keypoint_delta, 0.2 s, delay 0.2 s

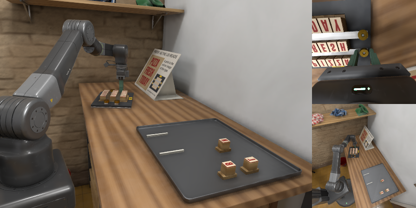R -193 325 1268, 0 100 0, -8 0 100, 33. Base. Camera 365, 1 31 95, 100 -5 0

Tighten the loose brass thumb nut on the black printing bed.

R500500500542500528458500474
